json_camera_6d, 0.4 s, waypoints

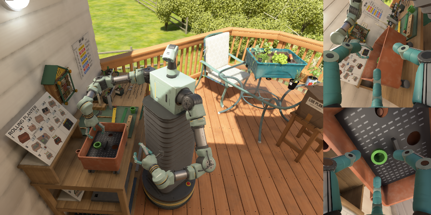R -456 176 1338, 8 79 61, 50 50 -71, 70, tips 0 -43 147, 37 21 147, -37 22 147. L -126 257 1174, -53 -52 67, 73 12 67, 67, tips 0 42 146, 36 -21 147, -36 -21 146. Base. Camera 1999, 1 -79 -61
{"right": {"position": [-0.456, 0.176, 1.338], "rotation": [0.861, -0.367, 0.353, 0.502, 0.498, -0.707], "gripper": 0.070, "thumb": [0.000, -0.043, 0.147], "index": [0.037, 0.021, 0.147], "middle": [-0.037, 0.022, 0.147]}, "left": {"position": [-0.126, 0.257, 1.174], "rotation": [0.435, -0.843, -0.316, 0.728, 0.122, 0.675], "gripper": 0.067, "thumb": [0.000, 0.042, 0.146], "index": [0.036, -0.021, 0.147], "middle": [-0.036, -0.021, 0.146]}, "base": [0.000, 0.000, 0.000]}

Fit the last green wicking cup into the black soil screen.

{"right": {"position": [-0.446, 0.062, 1.458], "rotation": [0.710, -0.483, 0.513, 0.700, 0.406, -0.587], "gripper": 0.070, "thumb": [0.000, -0.043, 0.147], "index": [0.038, 0.021, 0.147], "middle": [-0.038, 0.022, 0.147]}, "left": {"position": [-0.127, 0.255, 1.175], "rotation": [0.434, -0.844, -0.314, 0.728, 0.123, 0.675], "gripper": 0.067, "thumb": [0.000, 0.042, 0.146], "index": [0.036, -0.021, 0.147], "middle": [-0.036, -0.021, 0.146]}, "base": [0.000, 0.000, 0.000]}
